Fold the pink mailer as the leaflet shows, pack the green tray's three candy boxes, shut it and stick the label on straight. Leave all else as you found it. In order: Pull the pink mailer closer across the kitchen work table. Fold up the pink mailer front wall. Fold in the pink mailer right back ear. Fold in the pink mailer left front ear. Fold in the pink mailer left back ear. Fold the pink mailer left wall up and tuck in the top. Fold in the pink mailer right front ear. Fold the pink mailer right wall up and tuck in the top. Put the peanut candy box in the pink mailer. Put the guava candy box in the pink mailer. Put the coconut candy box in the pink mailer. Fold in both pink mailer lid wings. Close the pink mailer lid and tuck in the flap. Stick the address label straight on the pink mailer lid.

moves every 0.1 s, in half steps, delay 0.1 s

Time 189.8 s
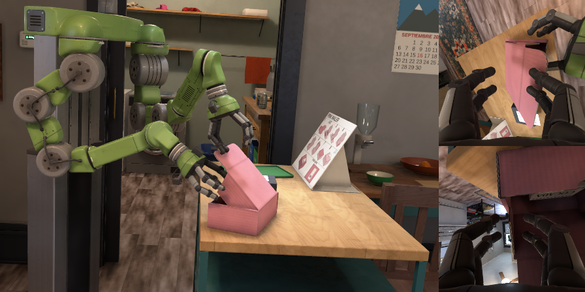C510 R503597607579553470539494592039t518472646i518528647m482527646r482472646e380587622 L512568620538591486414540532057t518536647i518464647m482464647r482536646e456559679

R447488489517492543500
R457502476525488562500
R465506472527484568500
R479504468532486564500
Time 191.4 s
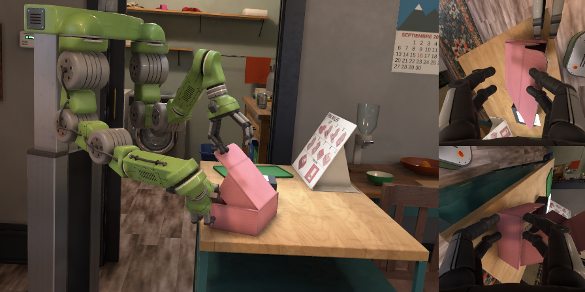C510 R496611599522554582515416551039t518472646i518528647m482527646r482472646e424570600 L512568619538591486414540532057t518536647i518464647m482464647r482536646e456558680

R501510517
R498516504
R499512498 Lr500501501
hold
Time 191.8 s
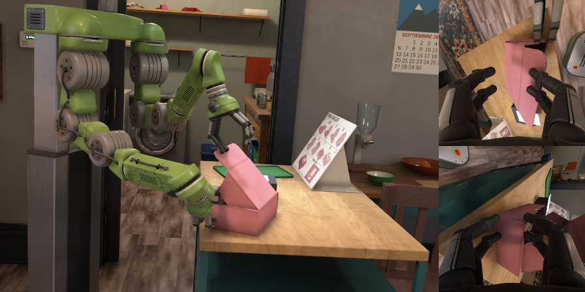C510 R496613602522553582514415551039t518472646i518528647m482530646r482472646e424572601 L512567620538591486414541532057t518536647i518464647m482464647r482536646e456558680

hold
R500502503m500495500
hold
Rm500494500 L498502504
Rm500493500 L488514507
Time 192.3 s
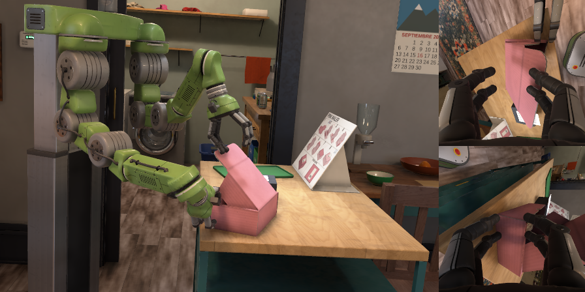C510 R496613602523553582514415551039t518472646i518528647m482532647r482472646e424572601 L512567620538591486414541532057t518536647i518464647m482464647r482536647e456558680

Rm500492499 L476528512
Rm500491499 L470536514r500501499
L473542514r500501499
Rm500490499 L480546511
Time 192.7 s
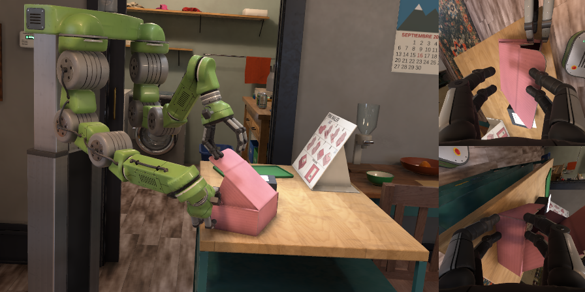C510 R496613602523552582513415551039t518472646i518528647m482531647r482472646e424572601 L507573621538591486414541532056t518535647i518464647m482464647r482535647e453562683

L488552507
Rm500491499 L495556504t500504500r500503500
Rm500491499 L503556500t500505501r500503501
L515552496501500502500t500506501r500504501
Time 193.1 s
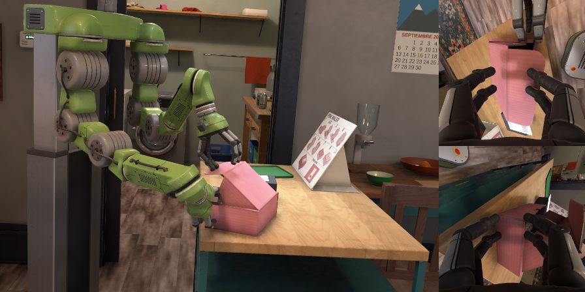C510 R496613602523553582513415551039t518472646i518528647m482529647r482472646e425572601 L505583622538591486414541532054t518533646i518464647m482464647r482534646e450569686

Rm500490498 L523548494501500504500t500505501r500505501
L532540489504500512500t500501500r500506501
L538534487508500519500t500498500r500505501
R498504501500500503500m500490498 L529520492505500516500t500499500i500501500m500501500r500501501
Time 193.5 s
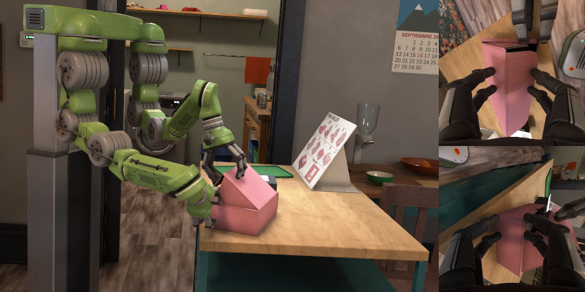C510 R496613602523552582513415551039t518472646i518528647m482529647r482472646e425572601 L510592620532594489412534533059t518539647i518464647m482464647r482539646e453571685

Lt500495499i500507499m500507499r500492499
Rm500489498 Lt500493499i500509499m500510499r500488499
Rm500488498 Li500508499
Lm500508499
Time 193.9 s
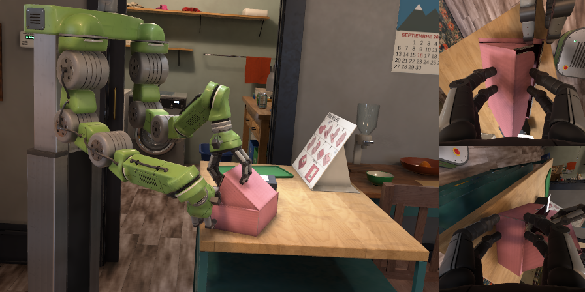C510 R496613602523552582513415550039t518472646i518528647m482530647r482472646e425572601 L512594620527596490410528533054t518536646i518467646m482467646r482536646e456569682

Rm500487498 L500500503500500500500i500507499
Lt500499500i500504499m500504499r500496499
Li500502500m500503500r500497500
R496500498t500498501i500502500m500489498r500498501 Lt500501500i500501500m500501500r500499500
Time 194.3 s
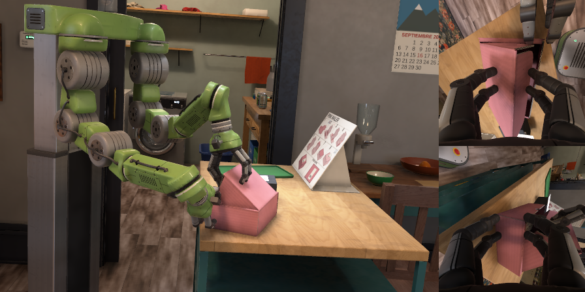C510 R496613602523552582513415550039t518472646i518528647m482530647r482472646e425572601 L512594620527596490410529533052t518535646i518467646m482467646r482534646e456569682

R491488482t500498500m500489497 Lt500501500i500501500
R486478467r500498500 Lt500501500i500499500m500500499r500499500
R484472461t500499500m500495499 Lr500499500
R484470461m500507502 Lt500501500
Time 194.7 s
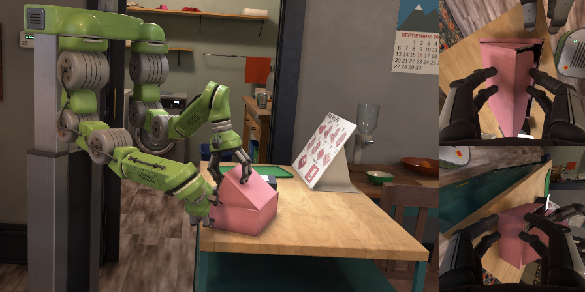C510 R495610597522553582514415551043t518471646i518529647m482520644r482470647e425570599 L512594620527596490410528533054t518536646i518466646m482466646r482536647e456569682

R484470461m500509502 Lr500499500
R486476467m500508501 L498504501497500497500m500500501
R492486483 L493514503494500487500r500499500
L488524507492500478500r500499500
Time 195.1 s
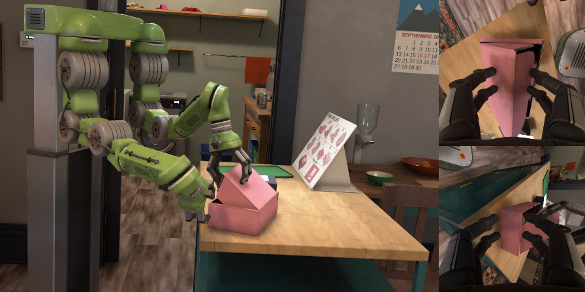C510 R492605589522553582514415551044t518470647i518530647m482528646r482470646e426563594 L512594619528595490411530533056t518537646i518466646m482466646r482537647e456569683

Rm500501500 L486528509490500475500
L488526507491500476500r500499500
L491522505
L494518505500500500500t500499500i500501500m500502499r500498500
